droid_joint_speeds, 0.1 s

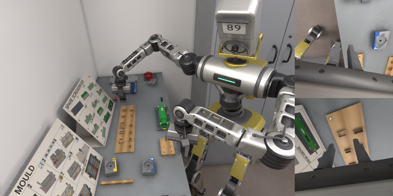R joints 58 110 -84 98 98 -65 125, 228 -589 83, 0 0 -100, -66 75 0, 44. L joints 79 12 -80 98 -99 100 -70, 389 -18 151, 0 0 -100, 43 -90 0, 18. Torso joints 393. Base. Camera 862 298 758, -59 -62 -52, -69 72 -7

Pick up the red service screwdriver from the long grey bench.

[-0.05, -0.07, -0.04, -0.54, 0.24, 0.01, 0.68, 0.60, 0.00, 0.00, 0.00, -0.01, 0.00, 0.00, 0.00, 0.84, 0.000, 0.000, 0.000, 0.00]
